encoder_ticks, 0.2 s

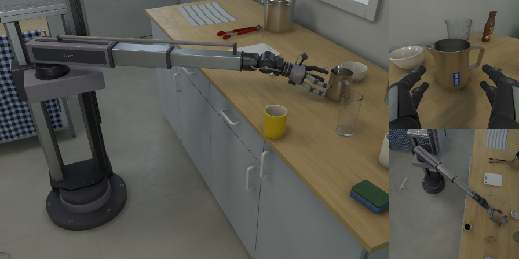R joints -56 235 276 4 -18 85, 723 1024 63, 51 81 -31, 85 -53 0, 108, tips 18 -62 147, 18 62 147, -18 62 147, -18 -62 146. Torso joints 669. Camera 1824 69 792, -78 28 -56, 36 93 -4
1406,235,276,2099,1843,3019,108,18,-62,147,18,62,147,-18,62,147,-18,-62,146,669

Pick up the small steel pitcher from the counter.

1406,236,277,2099,1842,3019,108,18,-61,147,18,62,147,-18,62,147,-18,-62,147,670
